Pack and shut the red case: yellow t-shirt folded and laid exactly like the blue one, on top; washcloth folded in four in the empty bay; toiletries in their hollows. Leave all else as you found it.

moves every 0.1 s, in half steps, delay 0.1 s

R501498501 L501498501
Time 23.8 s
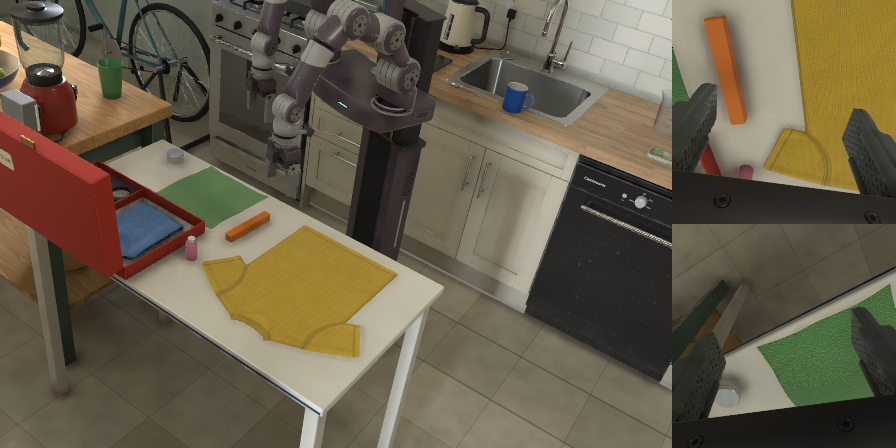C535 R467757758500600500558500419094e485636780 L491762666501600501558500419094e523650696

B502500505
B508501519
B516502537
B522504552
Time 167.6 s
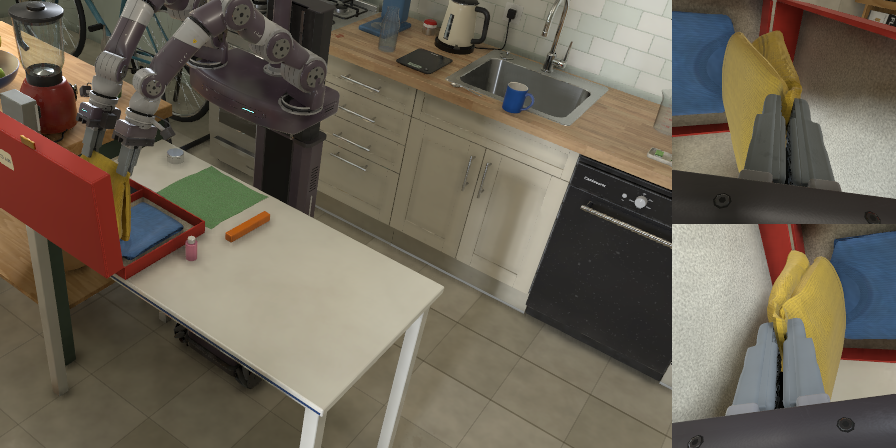C535 R368740645478593470555537575008e401649717 L394741627478593470445462425007e451647682

L501498501
R501504501 L501504501
R501518501e499522499 L501518501e497522497
R501534501e499538499 L501534501e499538499
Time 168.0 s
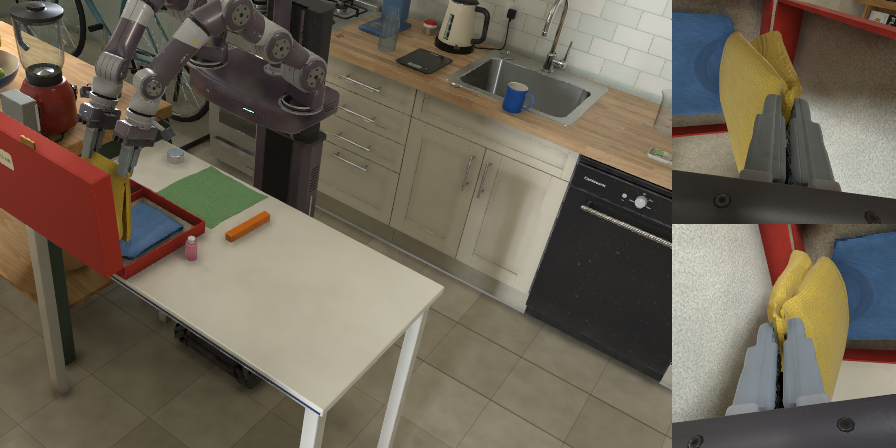C535 R368741645478593470555537575008e401649717 L394742627478593470445462425007e451647682

R501544504e499546499 L501544501e499548499
R501542501e499546499 L501542501e499546499
R501534501e500542500 L501536501e500544500
R501518501e499528501 L503518503e500530500
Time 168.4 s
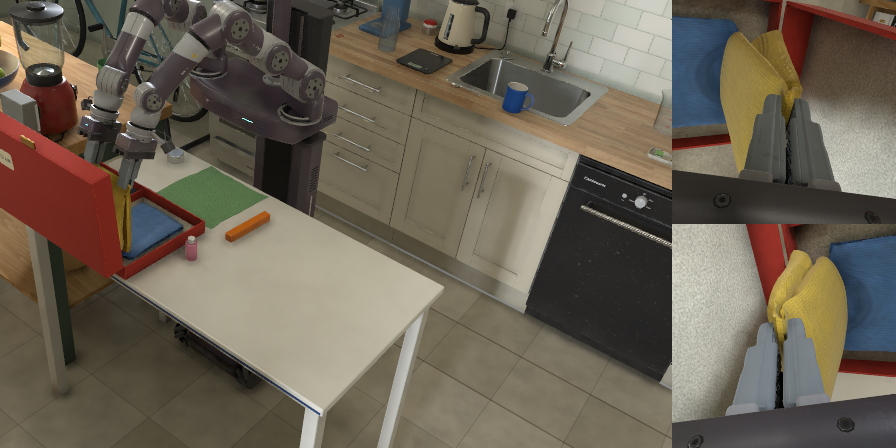C535 R368751645478593470555537575008e401658717 L394752627478593470445462425007e451656681

hold
hold
hold
hold
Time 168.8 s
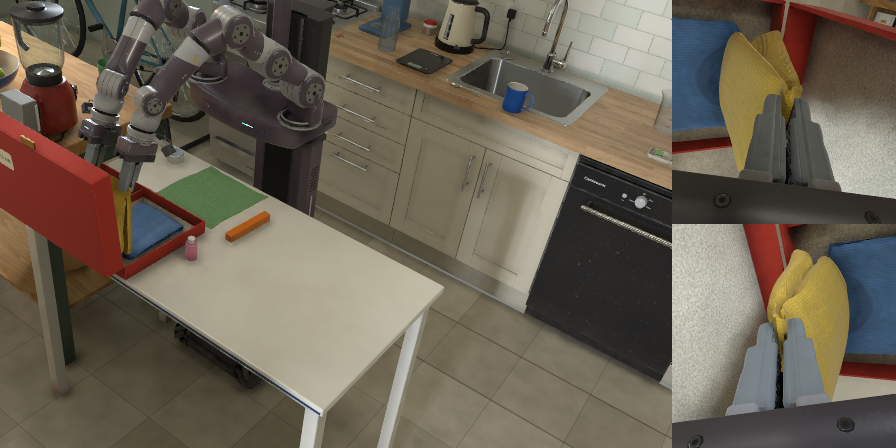C535 R368752645478593470555538574008e401661717 L395753628478593470445462425007e451659682

hold
R501500504 L501500501
R505506509 L504506507
R511512514 L510514513500502500500
R512518519500498500500 L511518517
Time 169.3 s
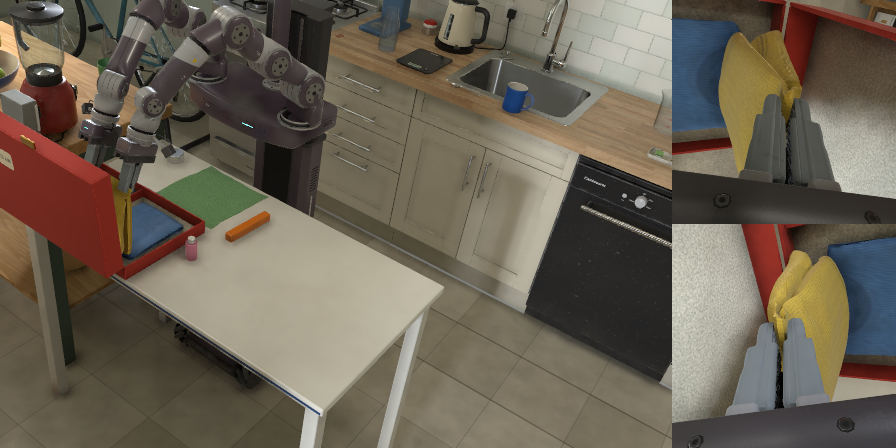C535 R368753645478593470555538575008e401661717 L395754628478593470445462425007e451659682

R512520519 L514520520
R512522522 L515522522
R515522522 L515524522
R516522523 L515524522501500499500
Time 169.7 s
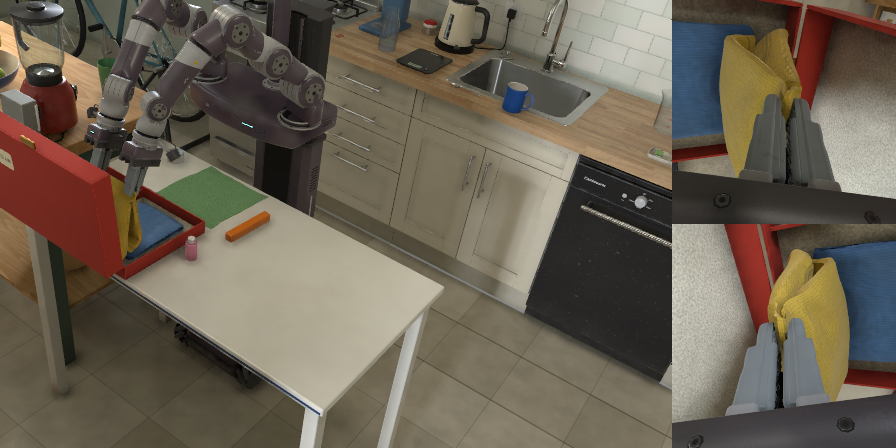C535 R371757649478593470555537575008e402660718 L397759632478593470445463425007e451659682

R518524524501500499500 L516524523
R516524526503500497500 L518524524503500497500
R515524524504500499500 L516524523503500497500
R516524523504500499500 L516524523503500497500
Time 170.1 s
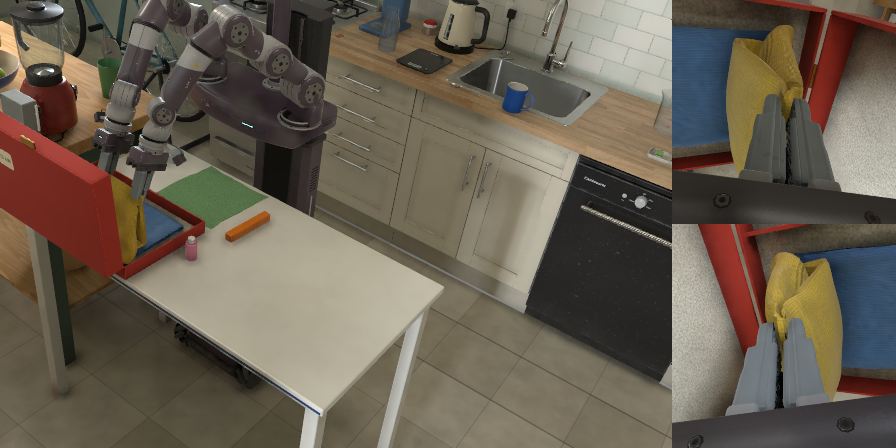C535 R374763654479593471555536575008e402660718 L401764636479593471444464425007e450659683

R516522523504500496500 L516524523506500497500
R516522523504500496500 L516522523506500497500
R515520522504500496500 L516520523504500496500
R514518520506500497500 L515518522503500497500
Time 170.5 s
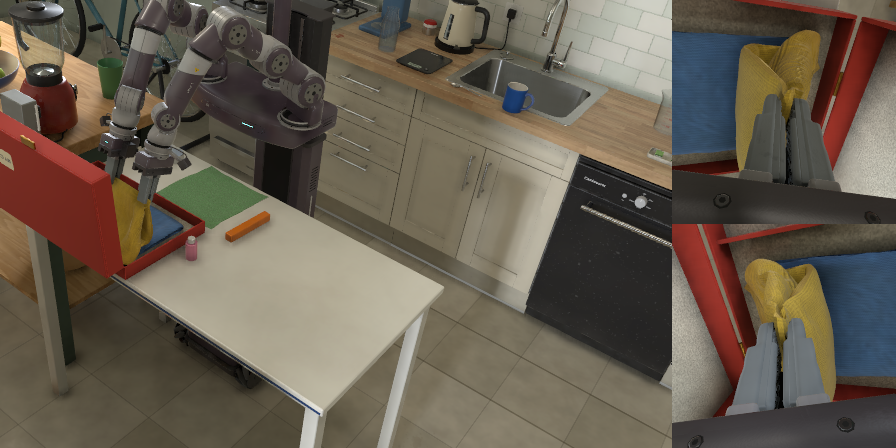C535 R377768658481595474556532576008e403661717 L404769640481595474444468424007e450660683

R512514519 L512516519503500497500
R508508512501500499500 L508508512
hold
hold
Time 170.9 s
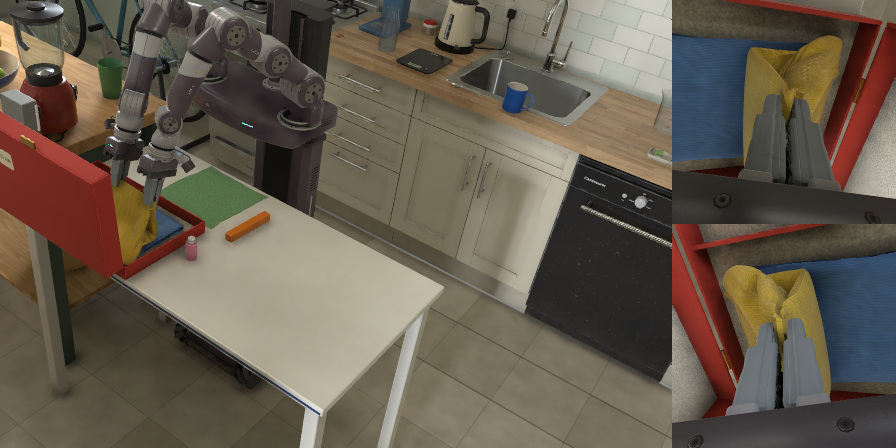C535 R379771661483596476556530577008e403662716 L406773644483596476443471423007e449661683

hold
hold
hold
R505506509501500499500 L505506509503500497500
R511514517506500497500 L510514516506500497500
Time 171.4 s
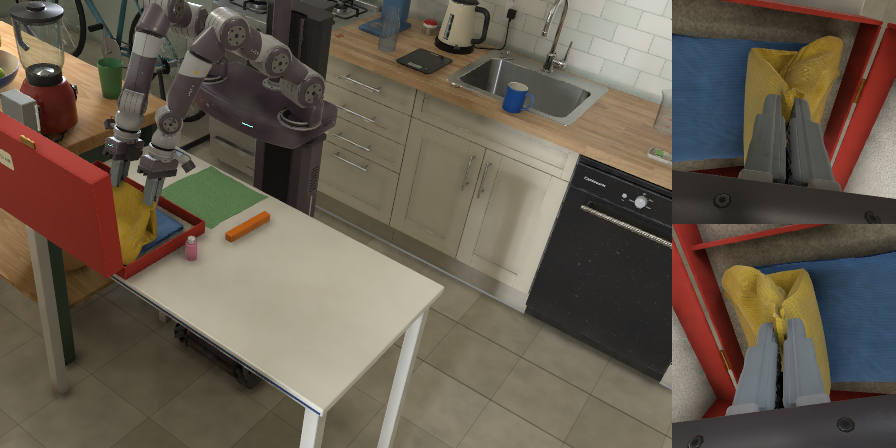C535 R379772661483596476556529577008e403662716 L406773644483596477443471423007e449661683

R514518520507500496500 L514518520507500496500
R515518522509500495500 L517518520507500496500
R515522524509500495500 L516520523507500493500
R515524524509502495500 L516522523507500493500
